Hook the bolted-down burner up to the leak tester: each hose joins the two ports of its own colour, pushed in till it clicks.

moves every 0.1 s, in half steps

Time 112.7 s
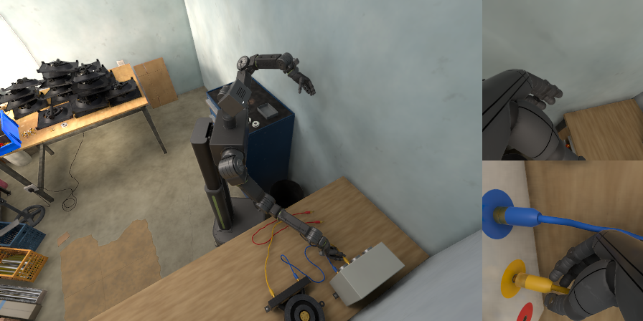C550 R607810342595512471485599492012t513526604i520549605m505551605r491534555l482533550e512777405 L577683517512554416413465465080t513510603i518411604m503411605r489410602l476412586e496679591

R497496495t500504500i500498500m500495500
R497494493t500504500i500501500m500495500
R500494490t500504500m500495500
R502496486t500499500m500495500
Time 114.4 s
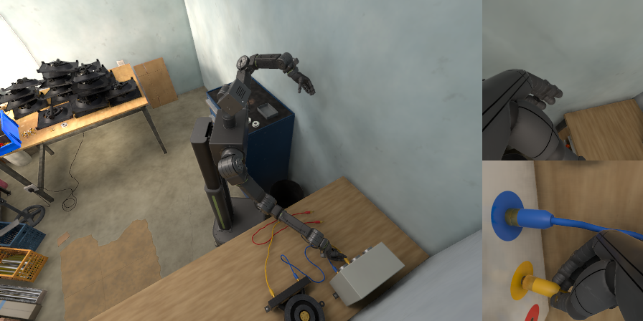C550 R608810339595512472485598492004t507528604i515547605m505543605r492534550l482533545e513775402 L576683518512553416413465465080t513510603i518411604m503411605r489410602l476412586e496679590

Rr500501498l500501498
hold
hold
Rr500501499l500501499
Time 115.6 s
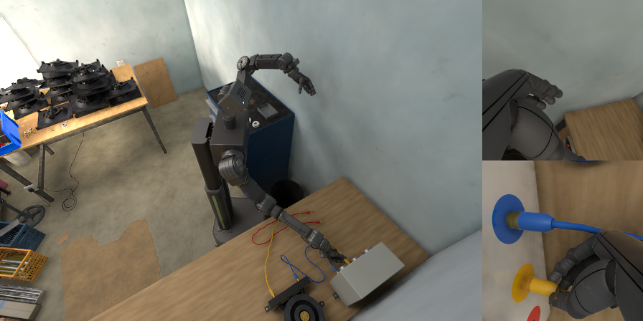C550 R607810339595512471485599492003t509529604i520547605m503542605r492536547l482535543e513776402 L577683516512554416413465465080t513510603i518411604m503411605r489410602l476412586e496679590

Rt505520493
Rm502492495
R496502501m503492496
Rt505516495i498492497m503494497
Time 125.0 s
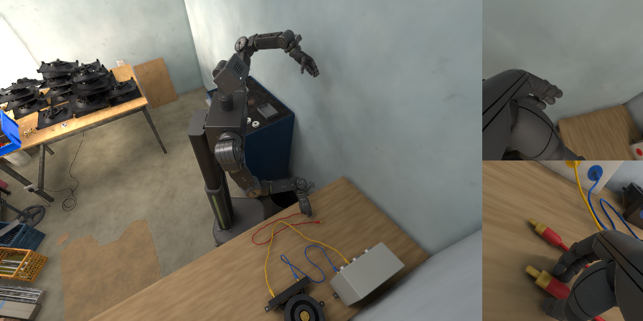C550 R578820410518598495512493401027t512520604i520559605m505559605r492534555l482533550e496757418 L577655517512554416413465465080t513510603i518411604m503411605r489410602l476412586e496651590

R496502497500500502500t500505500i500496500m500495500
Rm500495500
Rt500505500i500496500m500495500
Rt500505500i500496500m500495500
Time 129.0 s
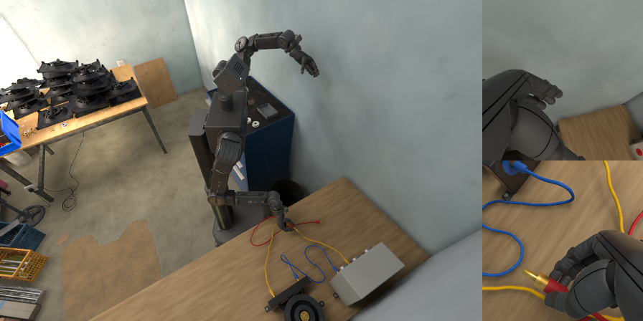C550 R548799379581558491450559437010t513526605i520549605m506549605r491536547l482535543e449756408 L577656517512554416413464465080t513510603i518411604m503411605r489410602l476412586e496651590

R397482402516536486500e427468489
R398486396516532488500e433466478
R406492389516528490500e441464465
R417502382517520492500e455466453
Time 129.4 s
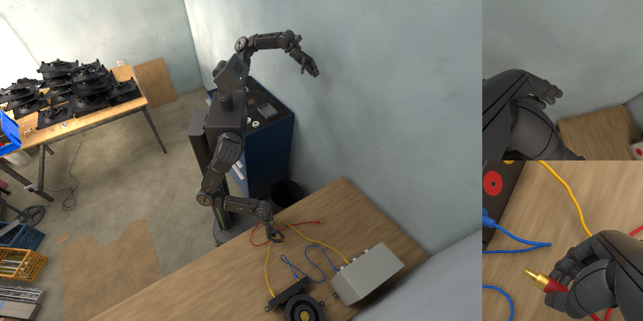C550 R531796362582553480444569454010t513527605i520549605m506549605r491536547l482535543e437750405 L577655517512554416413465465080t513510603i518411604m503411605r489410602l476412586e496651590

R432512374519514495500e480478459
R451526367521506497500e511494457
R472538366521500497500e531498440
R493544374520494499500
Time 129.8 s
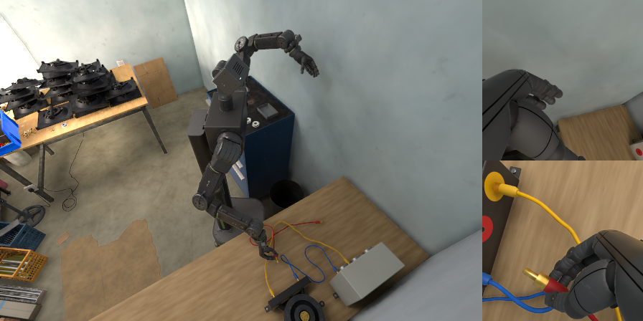C550 R521800339582553481443576467010t513527605i520549605m506549605r491536547l482535543e437748397 L576655517512554416413465465080t513510603i518411604m503411605r489410602l476412586e496651590

R507544386518492501500
R514538407516490502500
R517530428512492502500
R516522450508494501500
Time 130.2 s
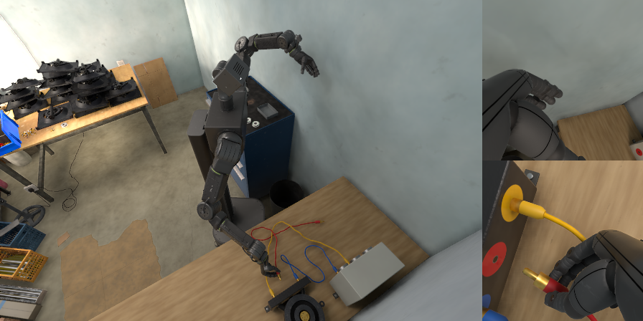C550 R522807323583555490445578472010t513527605i520549605m506549605r491536547l482535543e445746383 L577655516512554416413465465080t513510603i518411604m503411605r489410602l476412586e496651590

R511514467504496503500
R507508483t504524490
R501502492t502524491i498489496
hold
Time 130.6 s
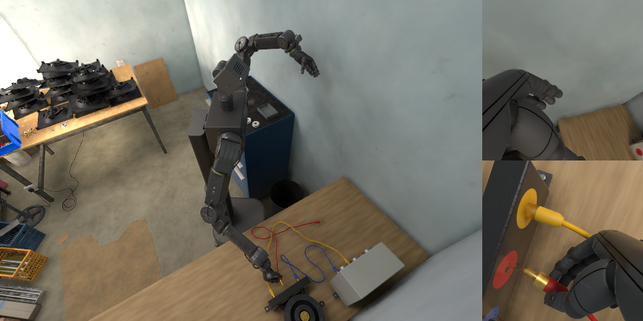C550 R524809318583556493445578472010t513527605i520549605m506549605r491536547l482535543e449746379 L577655516512554416413465465080t513510603i518411604m503411605r489410602l476412586e496651590

hold
hold
R503500496495494509500
R507500493489490519500
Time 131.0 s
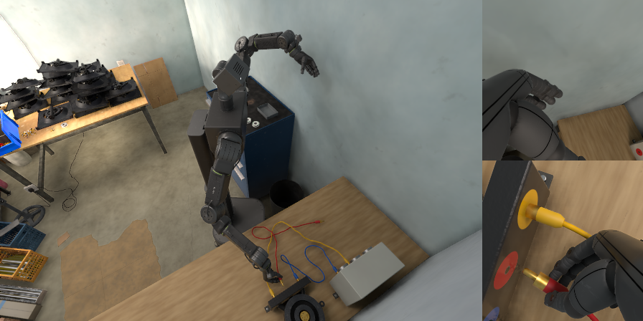C550 R524809318582557493444578471010t513526605i520549605m506549605r491536547l482535543e449745379 L577655516512554416413465465080t513510603i518411604m503411605r489410602l476412586e496651590

R512500490484486528500
R512500488481486532500
R512500488481486530500
R510500485484488524500e524492475
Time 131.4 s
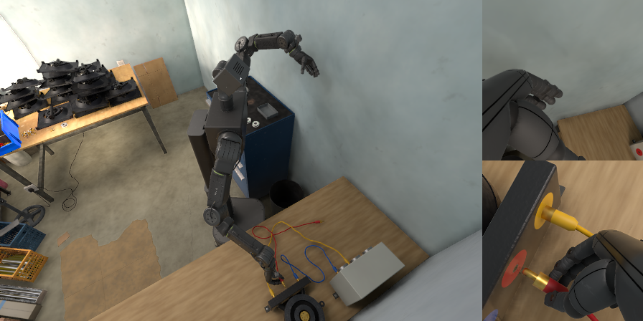C550 R526810317574567493436566461010t513526605i520549605m506549605r491536547l482535543e453745375 L577655516512554416413465465080t513510603i518411604m503411605r489410602l476412586e496651590

R510498485490492515500
R508498485
R504496486
R501494490
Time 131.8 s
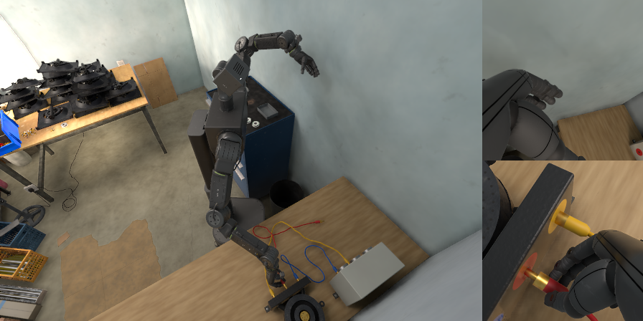C550 R528810314568573493432558455010t513527605i520549605m506549605r491536547l482535543e456744372 L577655516512554416413465465080t513510603i518411604m503411605r489410602l476412586e496651590

R500494490
R500492490
hold
Ri498488495m498487494
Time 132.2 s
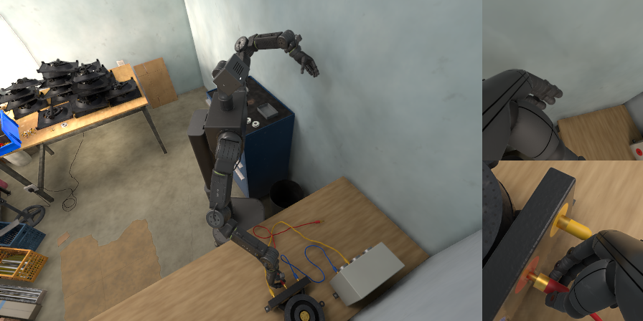C550 R527809313568573493432558455010t512527605i520549605m506549605r491536547l482535543e457743372 L577655517512554416413465465080t513510603i518411604m503411605r489410602l476412586e496651590

hold
hold
R505496491t506534483i496484493m499483491
R508494485t507539478i496481491m499481489
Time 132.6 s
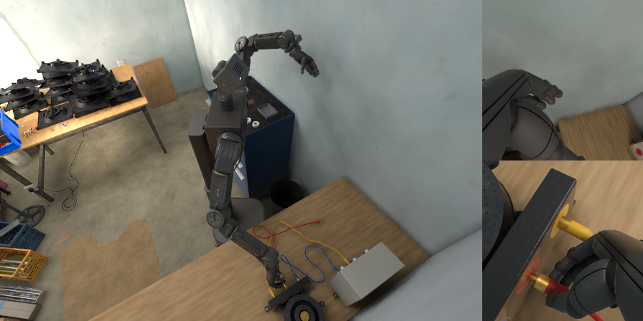C550 R528809313568573493432558455010t512527605i519549605m505549605r491536547l482535543e457743371 L577655517512554416413465465080t513510603i518411604m503411605r489410602l476412586e496651590

R513494482
R513496482i498480491m498481489
R513496480
R515496478
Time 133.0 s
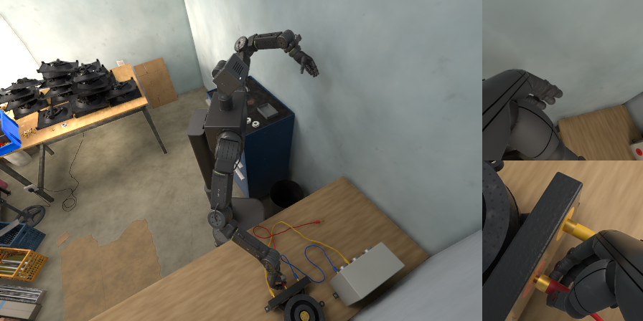C550 R528809311567574493432558455009t511527605i520548605m505549605r491536547l482535543e459743370 L576655517512553416413465465080t513510603i518411604m503411605r489410602l476412586e496651590

R515498478
hold
hold
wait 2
R507498491t506537480i496483492m499483491
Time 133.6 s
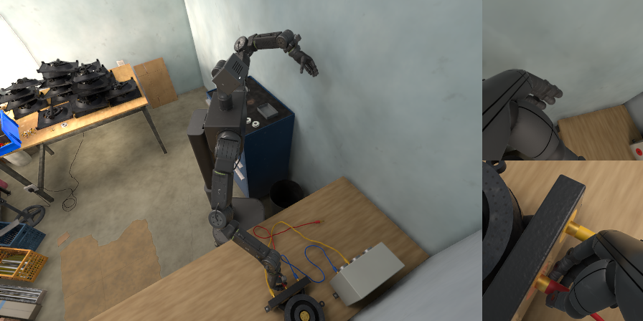C550 R529809310567574493432558455009t511526605i521548605m505548605r491536547l482535543e460743370 L576655518512553416413465465080t513510603i518411604m503411605r489410602l476412586e496651590

R505498495t505533484i496485493m499485492
R500500500t505530487i497487495m499486494
R497500506t504527489i499488495m499487495
R495500505t504525490m500488495
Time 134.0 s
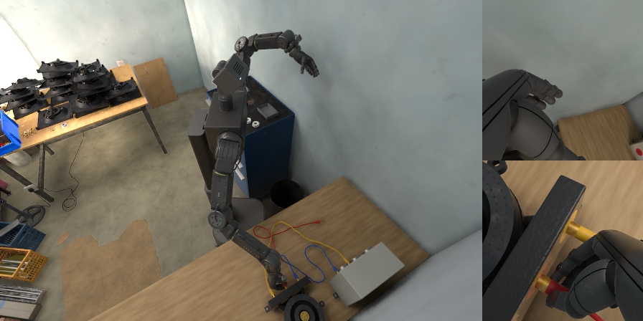C550 R529809310568573493432558455010t511526605i518549606m502548605r491536547l482535543e459743370 L577655517512554416413465465080t513510603i518411604m503411605r489410602l476412586e496651590

Rt504524490i500489495
Rt503524491i499490496m502489495
Rt502523491i499490496m501490495
Rt501522492
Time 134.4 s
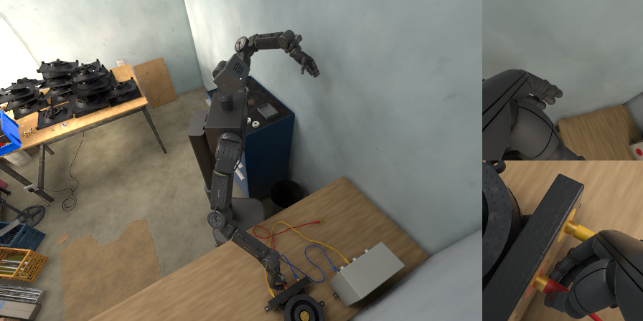C550 R528809311568573493432558455010t513526605i520549605m506548605r491536547l482535543e458743371 L577655516512554416413465465080t513510603i518411604m503411605r489410602l476412586e496651590

Ri499491497
hold
Rt500517495i499493498m499493497
R498498500500500500500t500506499i499498499m500497499
Rt500499500i500501500m500501500
hold
Rt500499500i500502500m500502500
R491488503t500498500i500502500m500502500
R485476506t500496499i500505500m500507500r500499501l500500501
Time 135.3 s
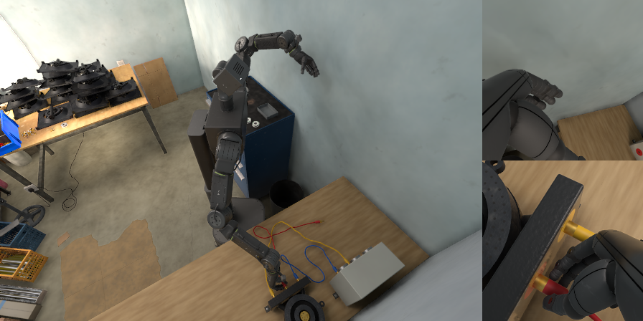C550 R528808311568573493432558455016t513523605i520551606m506550606r491536547l482535543e458743371 L577655516512554416413465465080t513510603i518411604m503411605r489410602l476412586e496651590

R480460511t500492499i500510500m500511500r500498503l500500502
R480448515i500511500m500511500r500499505l500498504e458484498
R480434523495494493500l500499502
R483428530492488485500r500500502l501499504
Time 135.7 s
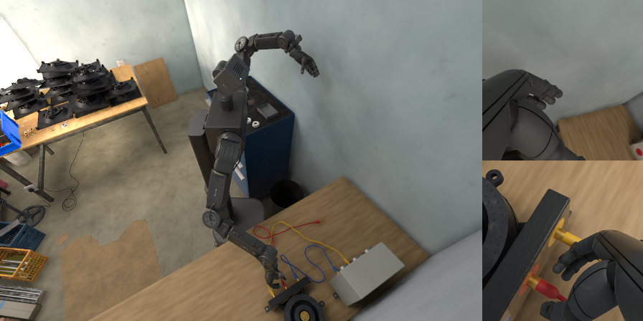C550 R525801313568573492433558454034t513516605i520562606m506562606r491534551l481534546e451741371 L577655516512554416413465465080t513510603i518411604m503411605r489410602l476412586e496651590

R489428535491482480500r500500502l501499503
R493434533491480478500
R497454532493480481500r500500502
R500476526496482485500r500500502l500500501
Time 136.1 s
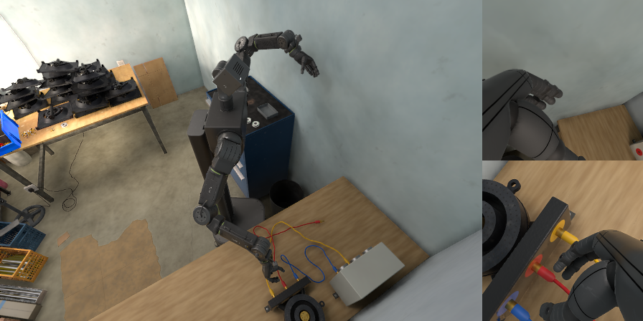C550 R524790318576565496444562445036t513515604i520563606m506563606r492534553l482533549e441739374 L577655517512554416413465465080t513510603i518411604m503411605r489410602l476412586e496651590

R501492518500488490500
Rt500501500
Rr500500501
hold
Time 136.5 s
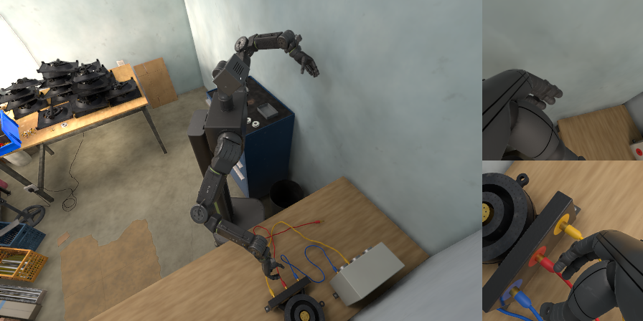C550 R525789321579562500450564442036t513515604i520563606m506563606r492534555l482533550e439739376 L577655517512554416413465465080t513510603i518411604m503411605r489410602l476412586e496651590

hold
R498498500 B500500503
B500499511
B499498522
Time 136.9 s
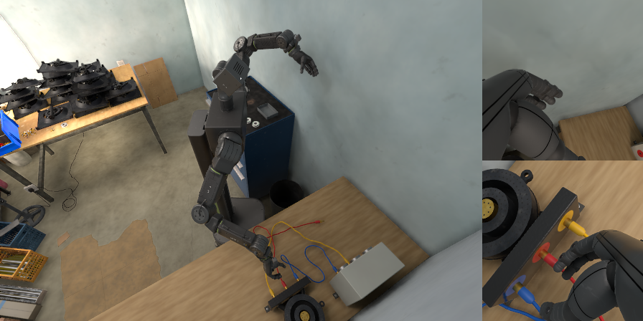C550 R528789322579561502451564441035t513516604i520563606m506563606r492534555l482533550e440738375 L576655519514554417414465463080t513510603i518411604m503411605r489410602l476412586e495651591

B499497534
B499496546
B499495556
B498495563
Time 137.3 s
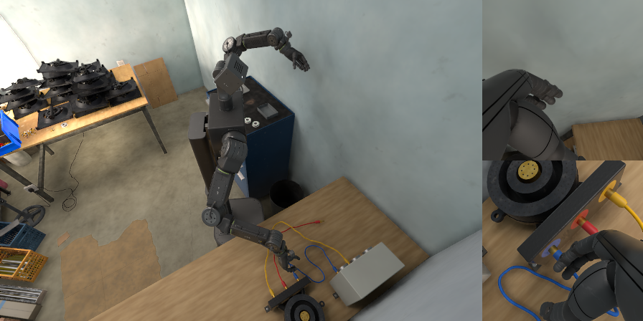C550 R548789331578561513460564435035t513516604i520563606m506563606r492534555l482533550e452738372 L567655533526554420420465451080t513510603i518411604m503411605r489410602l476412586e478651592

B498495569
B498494575
B499493578
B499493579
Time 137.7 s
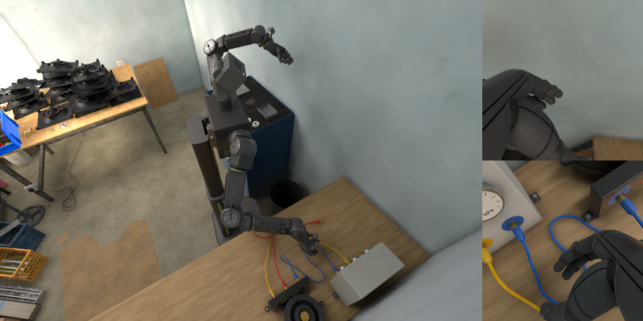C550 R576789352573561530476564427035t513516604i520563606m506563606r492534555l482533550e473738370 L549655553543554427433465434080t513510603i518411604m503411605r489410602l476412586e451651591

B498494578
B498494575
B498494570
B499495563
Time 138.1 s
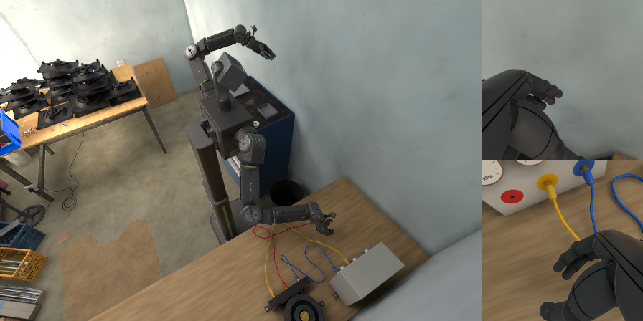C550 R598789377565561545492564424035t513516604i520563606m506563606r492534555l482533550e494738372 L528655567558554438449465421080t513510603i518411604m503411605r489410602l476412586e423651583

B499496555
B499496546
B499497536
B499498524
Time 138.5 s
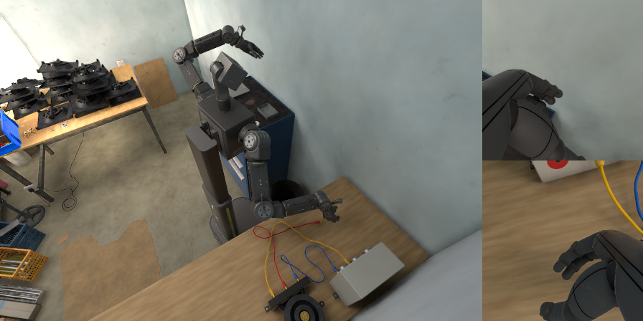C550 R608789394558561553502564424035t513516604i520563606m506563606r492534555l482533550e507738376 L515655574565554446460465416080t513510603i518411604m503411605r489410602l476412586e407651575

B500499511
hold
hold
hold
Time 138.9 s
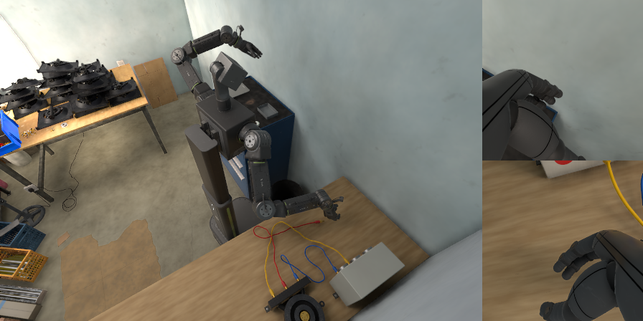C550 R609789395558561554503564424035t513516604i520563606m506563606r492534555l482533550e509738377 L514655574566554447461465415080t513510603i518411604m503411605r489410602l476412586e405651573

hold
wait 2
R494502499498500500500
R484512496490498500500
R467528493477496503500
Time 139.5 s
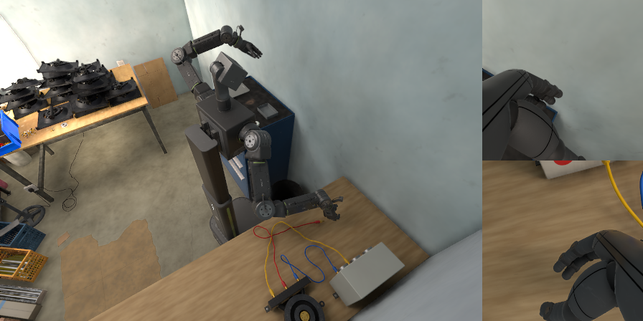C550 R609790395558562553503563423035t513516604i520563606m506563606r492534555l482533550e509739377 L514655574566554447461465415080t513510603i518411604m503411605r489410602l476412586e405651573

R447542490461492502500e461514514
R429550491447488502500e446520524
R416548493437486499500
R411536501432484496500
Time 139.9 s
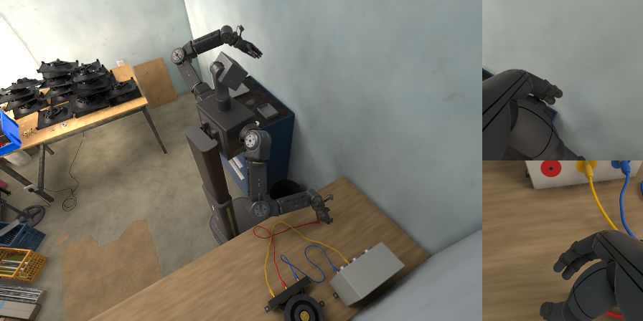C550 R600796393554573541506545411035t513516604i520563606m506563606r492534555l482533550e501741380 L514655574566554447461465415080t513510603i518411604m503411605r489410602l476412586e405651573

R416520510432482492500
R425502517437482488500
R438490521447484486500
R452484521459488488500
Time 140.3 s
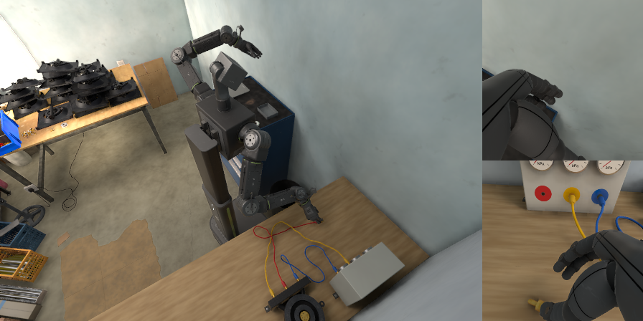C550 R586800394556582515518506402035t513516604i520563606m506563606r492534555l482533550e489743385 L514655574566554447461465415080t513510603i518411604m503411605r489410602l476412586e405651573

R469486516473492490500
R485492508485496494500
hold
R498500500
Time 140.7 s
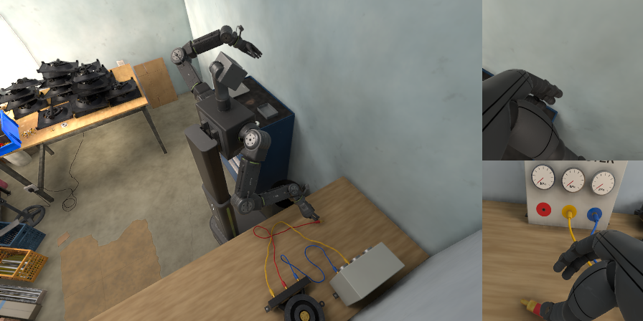C550 R582798396559581507521493403035t513516604i520563606m506563606r492534555l482533550e485743388 L514655574566554447461465415080t513510603i518411604m503411605r489410602l476412586e405651573

hold
hold
R509516497498500514500t500502500i500497500m499497500
R517534494494502525500t500503500m499498500
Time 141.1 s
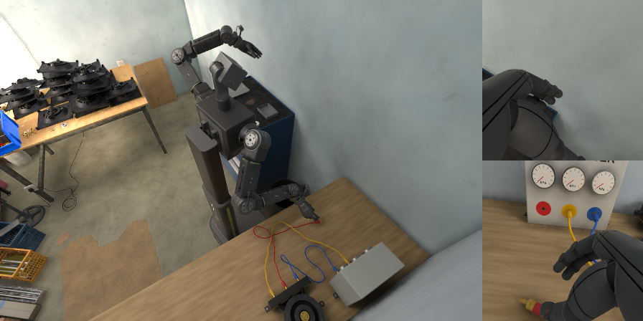C550 R582799396556582506521493403033t513516605i520562606m505562606r492534555l482533550e485743388 L514655574566554447461465415080t513510603i518411604m503411605r489410602l476412586e405651573

R527550492492504539500t500509499i499495499m499495499r500500499l500500499
R532558491491506545500t500501500i500498500m500499500r500499500l501500500e575536527
R534564491491508547500t500507499i499495499m500495499r500500499l500500499e576542546
R529566492491506545500t500498500i500501500m501500500r500500501l500500501e572542559
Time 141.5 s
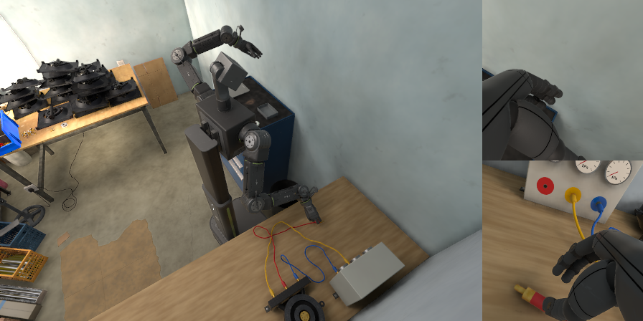C550 R587809394535594500520493402023t513522604i520557605m505558605r492534555l482533549e497749391 L514655574566554447461465415080t513510603i518411604m503411605r489410602l476412586e405651573

R523560495492506539500i500501500e559538564
R514554498494504529500m500502500e545532561
R508544499497502520500e529524551
R502534500e516516539
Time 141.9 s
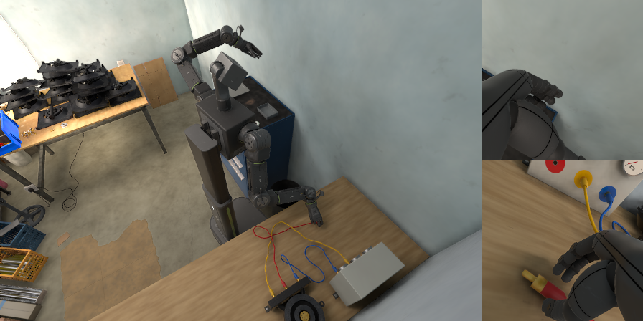C550 R589818394519598497519493402027t513519604i520559605m505559605r492534556l482533550e505754401 L514655574566554447461465415080t513510603i518411604m503411605r489410602l476412586e405651573

R500522500
hold
hold
hold
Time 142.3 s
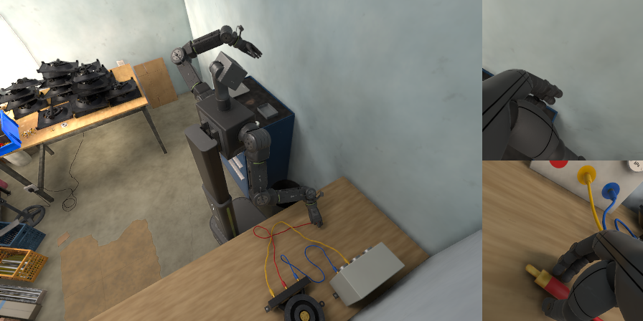C550 R589820394518598497519493402027t513520604i520559605m505559605r492534556l482533550e506755404 L514655574566554447461465415080t513510603i518411604m503411605r489410602l476412586e405651573

hold
R498502498500502498500t499501501i500498500m500498500
Rt500503500i500496500m500496500
Rt500504500i500495500m500496500
R498502498498500498500t500504500i500495500m500496500
Ri500495500m500496500
